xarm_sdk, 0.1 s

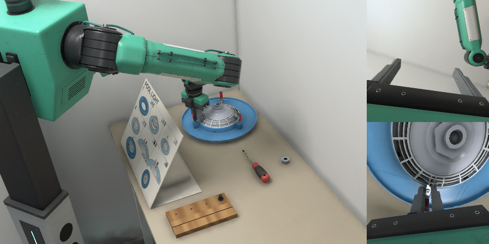R 558 -247 47, 0 -1 -100, -25 -97 1, 13. L 412 -59 407, 57 -78 27, 14 -23 -96, 110. Base. Camera -864 -1083 1202, 69 44 -58, 47 -88 -10
right.set_servo_cartesian([558.1, -246.9, 47.1, 179.4, -0.1, -14.7])
right.set_gripper_position(102)
left.set_servo_cartesian([412.1, -59.3, 406.9, -74.6, -1.1, -144.0])
left.set_gripper_position(850)
base.move(0.0, 0.0, 0.0)

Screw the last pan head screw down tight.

right.set_servo_cartesian([558.6, -246.4, 47.0, 179.4, -0.1, -14.8])
right.set_gripper_position(1)
left.set_servo_cartesian([412.3, -59.2, 406.8, -74.6, -1.1, -144.0])
